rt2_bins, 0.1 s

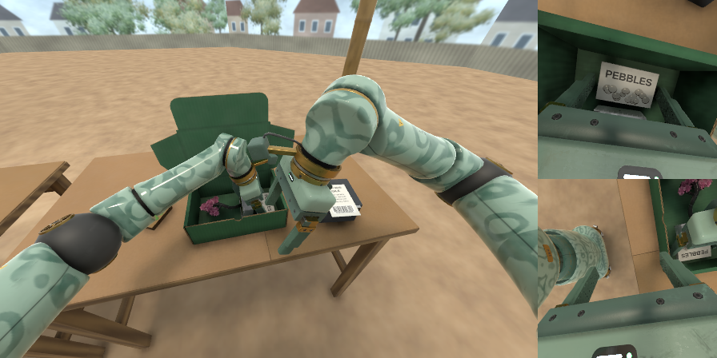R 437 -75 888, -1 37 -93, 100 1 0, 98. L 609 -74 743, -1 -34 -94, -100 1 0, 98. Base. Head -12 42. Camera 248 -18 1172, 73 -16 -67, -21 -98 0

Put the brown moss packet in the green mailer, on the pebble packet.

0 128 128 128 128 128 128 28 128 129 136 128 130 133 28 128 128 128 128 128
